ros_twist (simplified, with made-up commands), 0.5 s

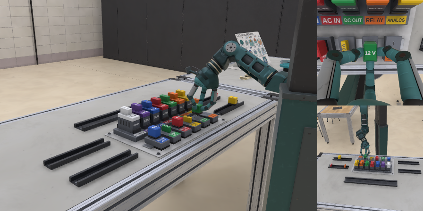R 180 371 878, 9 19 -98, 60 -79 -10, 18, tips 0 -20 150, 18 10 151, -10 6 148. Base. Camera -934 197 1245, 91 28 -31, 30 -95 2

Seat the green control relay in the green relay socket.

twist: {linear: {x: 0.001, y: 0.001, z: -0.020}, angular: {x: 0.01, y: -0.02, z: 0.02}}
gripper: {position: 0.004}
thumb: {thumb_x: 0.000, thumb_y: -0.007, thumb_z: 0.005}
index: {index_x: 0.006, index_y: 0.001, index_z: 0.006}
middle: {middle_x: -0.008, middle_y: 0.005, middle_z: 0.009}
cmd_vel: {linear: {x: 0.000, y: 0.000}, angular: {z: 0.000}}
